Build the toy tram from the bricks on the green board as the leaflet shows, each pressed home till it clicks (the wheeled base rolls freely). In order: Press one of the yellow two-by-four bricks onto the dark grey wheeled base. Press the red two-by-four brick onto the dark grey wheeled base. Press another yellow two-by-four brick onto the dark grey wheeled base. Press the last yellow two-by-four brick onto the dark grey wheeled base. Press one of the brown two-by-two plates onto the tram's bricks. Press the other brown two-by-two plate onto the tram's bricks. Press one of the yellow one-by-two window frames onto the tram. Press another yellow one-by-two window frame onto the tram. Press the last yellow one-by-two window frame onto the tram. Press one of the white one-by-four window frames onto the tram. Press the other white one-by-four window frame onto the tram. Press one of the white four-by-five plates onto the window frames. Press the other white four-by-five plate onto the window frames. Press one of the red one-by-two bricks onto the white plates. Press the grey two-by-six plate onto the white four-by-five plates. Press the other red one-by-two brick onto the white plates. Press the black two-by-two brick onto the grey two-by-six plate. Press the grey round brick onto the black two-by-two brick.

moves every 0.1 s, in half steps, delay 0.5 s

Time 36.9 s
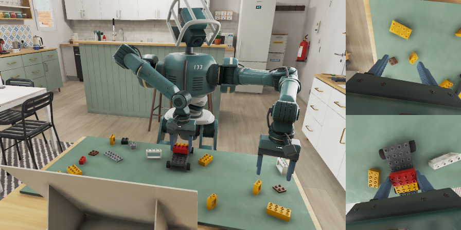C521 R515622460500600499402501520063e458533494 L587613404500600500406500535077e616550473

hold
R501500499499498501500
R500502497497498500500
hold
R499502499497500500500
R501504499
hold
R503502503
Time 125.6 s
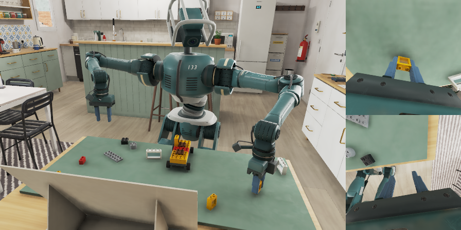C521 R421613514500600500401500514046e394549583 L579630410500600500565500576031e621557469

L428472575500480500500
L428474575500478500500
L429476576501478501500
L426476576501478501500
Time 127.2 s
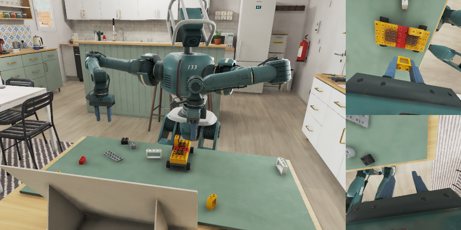C521 R421613514500600500401500514046e394549583 L527608464500600500521500598031e602540461

L501504499
hold
L500500500
hold
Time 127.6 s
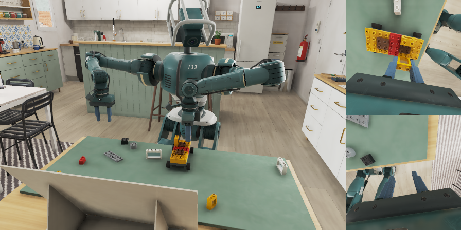C521 R421613514500600500401500513046e394549583 L523613468500600501520499598031e596541459

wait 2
L500502500500498500500
L500506500
L500510500500496500500
L500510500
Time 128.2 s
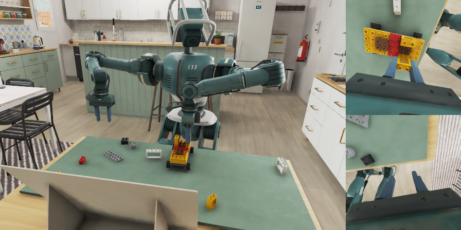C521 R421613514500600500401500514046e394549583 L523614468500600501520499598031e595542459

L500508500
L500508500
L500508500
L499508501
L496504501
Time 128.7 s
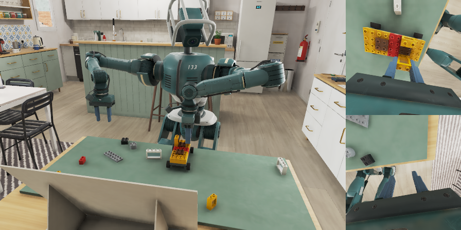C521 R421613514500600500401500514046e394549583 L523616468500600501518499598031e595543459

L493502501
L496502501
L499504501500498500500
L500504500
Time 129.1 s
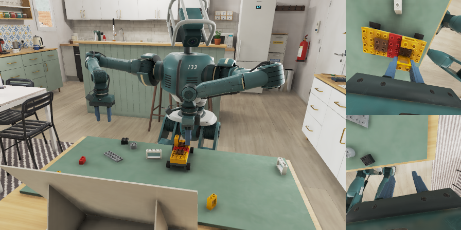C521 R421613514500600500401500514046e394549583 L523617468500600501518499598031e595544458

L500506500
L500510500500502500500
L500512500
L500514500
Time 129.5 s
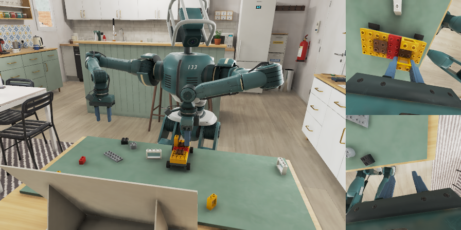C521 R421613514500600500401500514046e394549583 L522618468500600500517499598031e594544458

L500516500
L500518500
L500516500
L501512501
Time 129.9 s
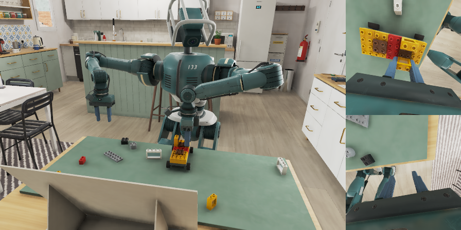C521 R421613514500600500401500514046e394549583 L522619468500600500517500599031e594544458

L501506501
L501502501
L500500500
L500500500500500500500
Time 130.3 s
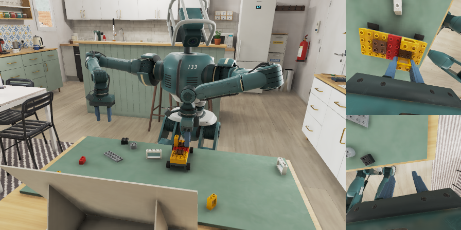C521 R421613514500600500401500514046e394549583 L522619468500600500517500598031e594545458

hold
hold
hold
L500500500500500500512
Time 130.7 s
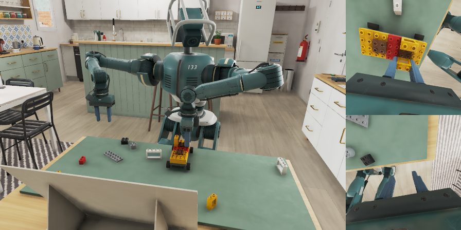C521 R421613514500600500401500514046e394549583 L522619468500600500517500598031e594545458

hold
hold
hold
L500496500
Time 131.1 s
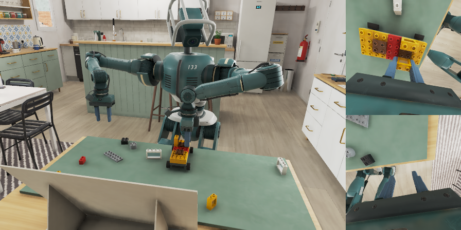C521 R421613514500600500401500514046e394549583 L522619468500600500517500598031e594545458

L500488500
L500472500
L500456500
L500450497e510472510
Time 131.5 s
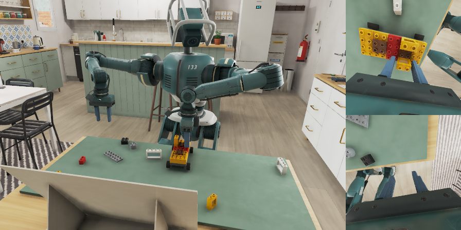C521 R421613514500600500401500514046e394549583 L522619468500600500517500598043e594545458

L502454490
L505464473500502500500
L510474452500506500500
L514486428500512500503
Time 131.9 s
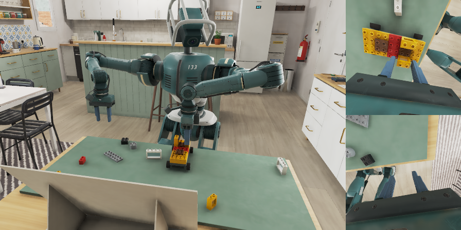C521 R421613514500600500401500514046e394549583 L522615468500600500517500599043e594543458

L518496411501518499500
L519504401500524500500
L521510397500526500500
L521510394500528500500e494512494
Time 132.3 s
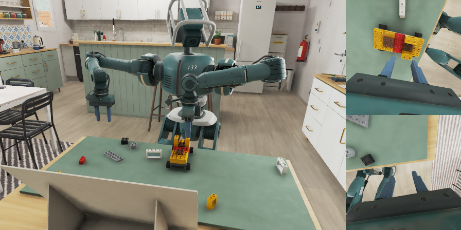C521 R421613514500600500401500514046e394550583 L523606464500600500519500598043e596539460

L519510393500528500500e485510493
L518510394497528500500e476512490
L519512396497528500500
L519512396500528500500
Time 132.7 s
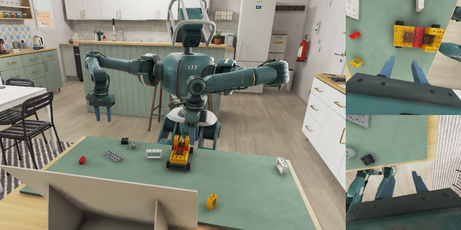C521 R421613514500600500401500514046e394550583 L527605445500600501533500595046e600542460

L519514396500528500500
L515516403497524500500
L513522415497518500500
L510530435497512500500
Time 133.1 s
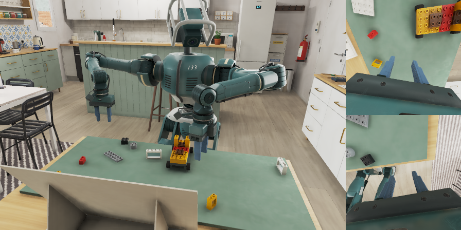C521 R421613514500600500401500514046e394550583 L531607422500600500551500586046e597545459

L505538459
L500536480
L499530493
L499518499
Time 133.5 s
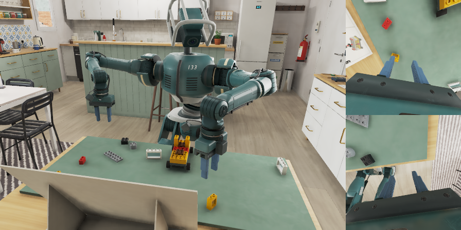C521 R421613514500600500401500514046e394550583 L536611401500600500566500575046e588550456

L500508500500500500500
hold
hold
hold
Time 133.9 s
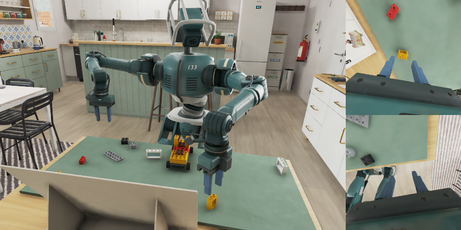C521 R421613514500600500401500514046e394550583 L537618393500600500568500573046e580555454

hold
hold
hold
L500506500
L499514499
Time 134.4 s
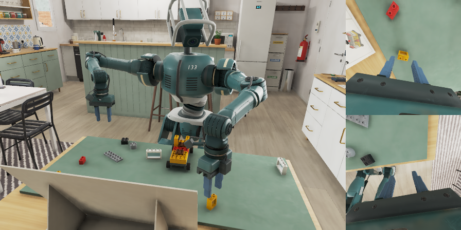C521 R421613514500600500401500514046e394550583 L537620393500600500568500573046e580556454

L499526499
L500536500
L501542499
L501540499
L500530500
L500518500
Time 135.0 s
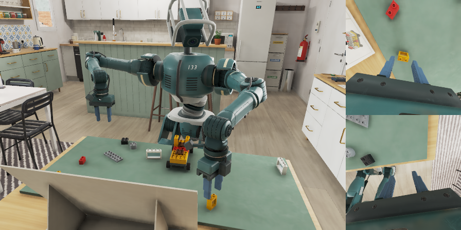C521 R421613514500600500401500514046e394550583 L537622393500600500568500573046e580557454

L500508500
hold
hold
L500500500500500500474
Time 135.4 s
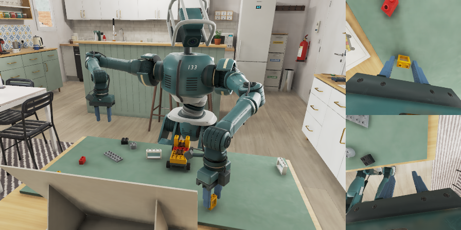C521 R421613514500600500401500514046e394550583 L537630393500600500568500573046e579561454

hold
hold
hold
hold
hold
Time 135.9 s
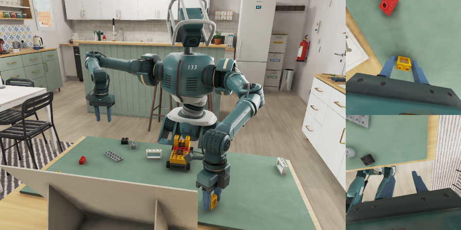C521 R421613514500600500401500514046e394550583 L537632393500600500568500573046e578563454

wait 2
L500492500
L499482501
L497468511500498500500
L494460528500496500500
L488456548500488500500
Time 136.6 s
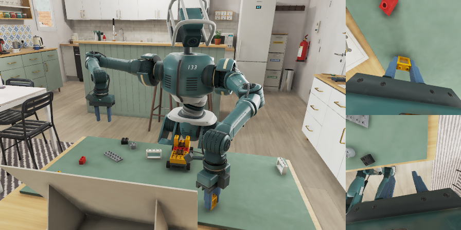C521 R421613514500600500401500514046e394550583 L537632393500600500568500573031e578563454

L481458567501482501500e542456507
L477464583503476500500e544462511
L475466593501470499500e542468512
L474470597500468500500e531472509
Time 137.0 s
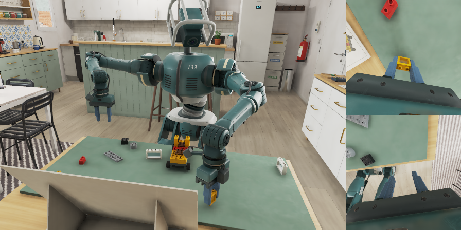C521 R421613514500600500401500514046e394550583 L537627394500600499568500574031e580560454

L474470597500466500500
L474472597503466500500
L472470596503468500500
L474474594500470500500
